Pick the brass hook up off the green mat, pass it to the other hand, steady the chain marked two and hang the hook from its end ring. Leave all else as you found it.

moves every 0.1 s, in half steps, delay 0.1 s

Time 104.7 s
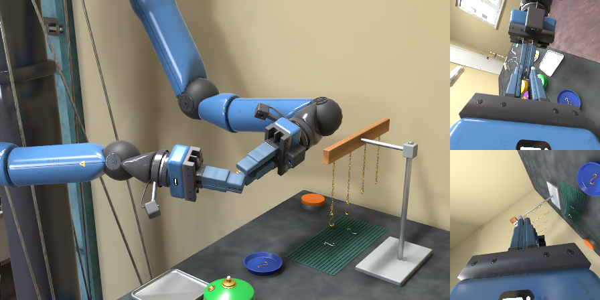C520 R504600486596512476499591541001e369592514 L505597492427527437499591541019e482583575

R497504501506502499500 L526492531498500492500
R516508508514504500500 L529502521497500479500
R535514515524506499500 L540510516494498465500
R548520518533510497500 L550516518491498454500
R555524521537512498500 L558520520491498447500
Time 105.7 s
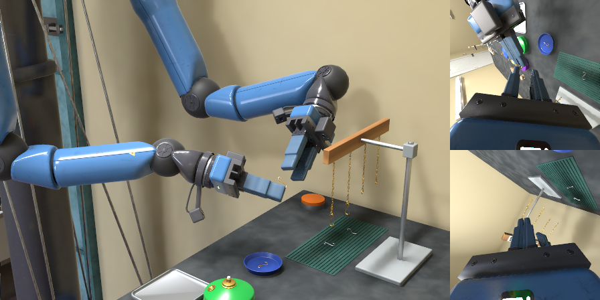C520 R525609494593523470511560579001e389594512 L530603503463560429561573530025e483584581

R556524524540510497500 L563514521490496444500
R556524524539510499500 L563512521490496444500
R554522523539510499500 L563510521490498444500
R553522524539512499500 L563510521492498445500
R552522523536510499500 L558510520493498448500
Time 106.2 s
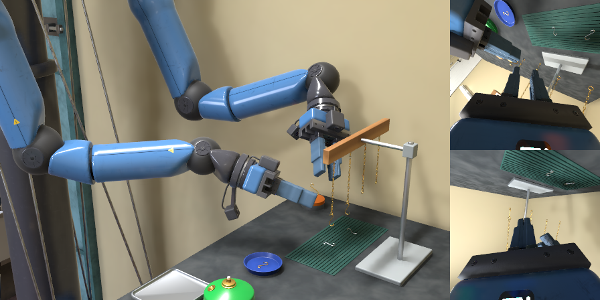C520 R542617501590532471523522595001e410590513 L550607510502563422592530526025e477588587

R546520520532508499500 L552506519492498452500
R539516517527508498500 L542506515491496461500
R527512513522506500500 L531504510494498472500
R516506508512502500500 L517502506497500482500
R505502503504500500500
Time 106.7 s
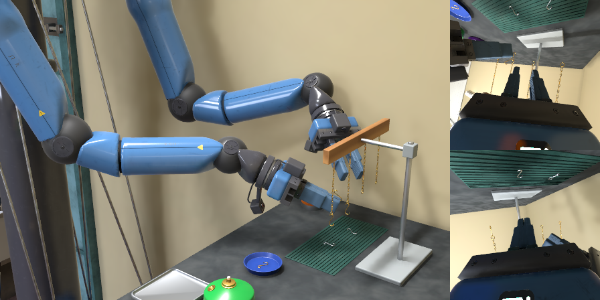C520 R551621505589537473529501596001e420587514 L560608513521555419596502526025e474589589

hold
L500498500
hold
hold
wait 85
L511500490
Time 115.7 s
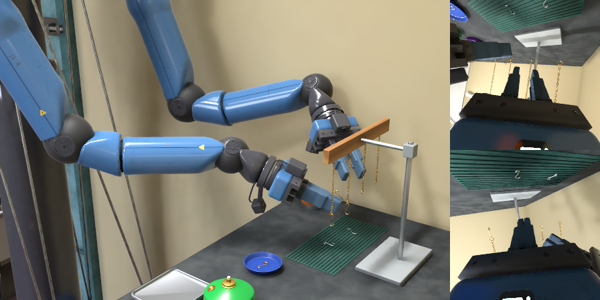C520 R552621505589538473529500596001e421586514 L560608513522554419596500527025e474589589

L522502481
L522506473
L516510475
L508506484
hold
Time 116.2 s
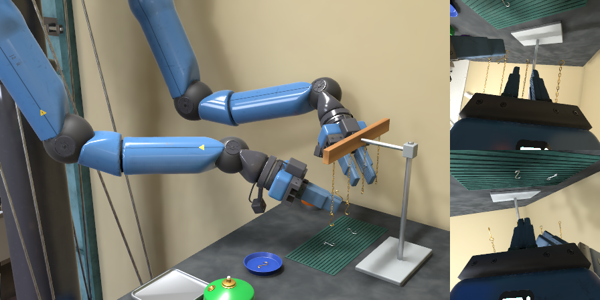C520 R552621505589538473529500596001e421586514 L565610508522554419596500526025e478587587

hold
L499500502500498500497
hold
hold
L500500500500500500497
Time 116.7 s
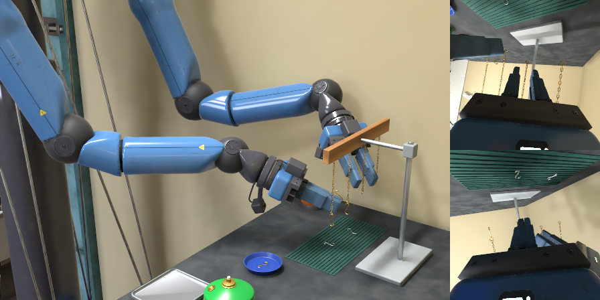C520 R552621505589538473529500596001e421586514 L565610508523554419596500527022e478587586

hold
L499498502500500500497
hold
L500500500500500500497
hold
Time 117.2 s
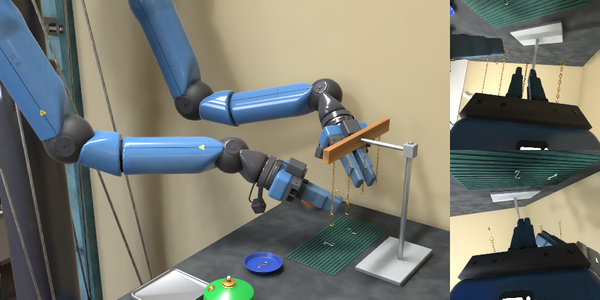C520 R552621505589538473529500596001e421586514 L565610508523554419596500527016e478587586

L498498499500502500497
hold
L500500500500500500497
hold
L500500500500500500497
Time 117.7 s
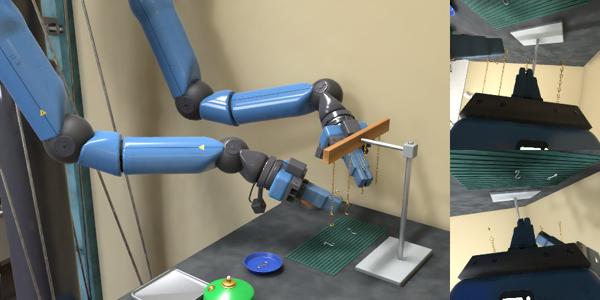C520 R552621505589538473529500596001e421586514 L565610508522554419596500527003e479587586

hold
hold
L500500500500500500507
hold
hold
hold
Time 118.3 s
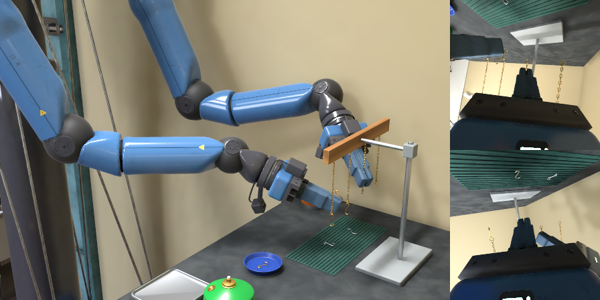C520 R552621505589538473529500596001e421586514 L565610508522554419596500527002e479587586

hold
L500500500500500500507
hold
hold
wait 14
R523506512
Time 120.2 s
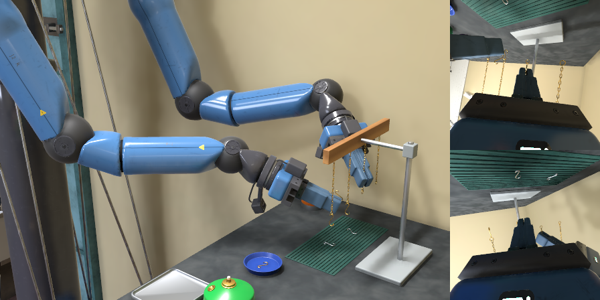C520 R552621505589538473529500596001e421586514 L565610508522554419596500527003e479587586

R547510523
R554512527
R548512526
R528508515
R508502505 L497500501
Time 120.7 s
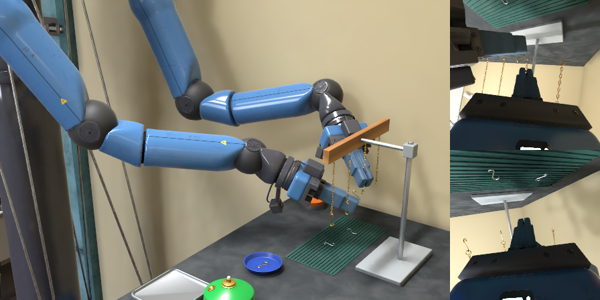C520 R562623510589538473529500596001e434579517 L565610508522554419596500527003e479587586

hold
hold
hold
hold
hold
